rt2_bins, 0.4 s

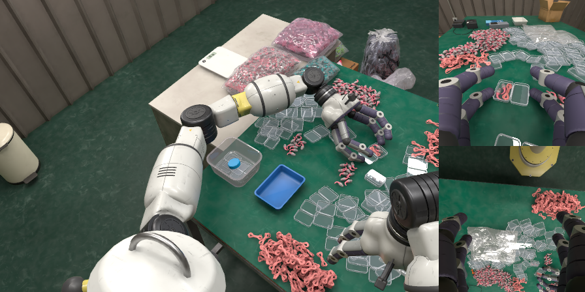R 549 158 279, 0 0 -100, -70 72 0, 202, tips 29 -117 235, 29 116 235, -29 116 235, -29 -116 235. L 781 689 45, 46 -79 -39, -86 -51 0, 81, tips 29 54 235, 29 -52 234, -29 -57 235, -29 57 235. Camera 245 -128 1197, -1 64 -77, 98 -15 -14

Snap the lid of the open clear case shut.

0 128 128 128 128 128 128 0 128 128 128 128 128 128 128 128 128 128 128 128 130 128 130 124 135 128 154 128 127 127 128 128 128 128 128 128 128 128 128
